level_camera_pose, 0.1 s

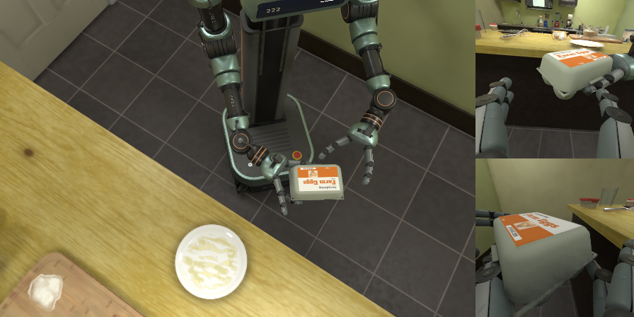R 184 1092 331, 80 13 -58, -58 -6 -81, 126, tips 0 -87 140, 12 102 130, -12 40 152. L 304 1083 392, -52 25 -81, -84 -2 54, 126, tips 0 75 145, 12 -74 147, -12 -74 147. Camera 1099, -1 93 36, 100 1 0
R546773333580513442442494419126t500500500i500500500m500500500 L576771348448525419416498554126t500500500i500500500m500500500

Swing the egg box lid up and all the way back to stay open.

R546773333580513442442494419125t500506503i500502499m500476497 L575771344448526419416498554126
